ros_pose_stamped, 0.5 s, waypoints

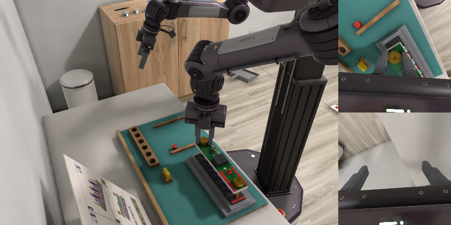R 498 -180 153, 37 0 -93, 0 100 0, 110. L 331 294 113, 0 0 -100, -94 33 0, 26. Base. Camera 487 922 717, -7 -79 -61, -99 11 -3
right_pose: {position: {x: 0.4984, y: -0.1803, z: 0.1529}, orientation: {x: 0.002, y: 0.982, z: 0.001, w: 0.190}}
right_gripper: {position: 0.1100}
left_pose: {position: {x: 0.3309, y: 0.2941, z: 0.1128}, orientation: {x: -0.577, y: 0.817, z: -0.001, w: 0.001}}
left_gripper: {position: 0.0260}
base: {forward: 0.0000, left: 0.0000, turn_left: 0.000}

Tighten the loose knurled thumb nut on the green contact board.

right_pose: {position: {x: 0.4983, y: -0.1801, z: 0.1526}, orientation: {x: 0.000, y: 0.983, z: -0.001, w: 0.186}}
left_pose: {position: {x: 0.3315, y: 0.2942, z: 0.1135}, orientation: {x: -0.575, y: 0.818, z: -0.001, w: 0.000}}
left_gripper: {position: 0.0410}
base: {forward: -0.0002, left: 0.0003, turn_left: 0.000}
